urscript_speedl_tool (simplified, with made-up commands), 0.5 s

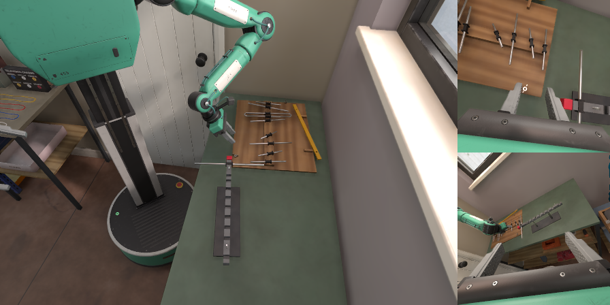R -474 437 355, 87 47 14, -8 41 -91, 110. L 17 751 738, 56 83 -2, -2 -1 -100, 43. Base. Camera 908, 0 76 65, 100 -1 0

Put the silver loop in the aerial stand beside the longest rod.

right: speedl(in_tool([0.000, 0.001, 0.000, 0.00, 0.00, 0.00]), a=5)
right: rq_move(0)
left: speedl(in_tool([0.054, -0.200, 0.093, 0.00, 0.00, 0.00]), a=5)
left: rq_move(156)
set_base([0.000, 0.000, 0.000])
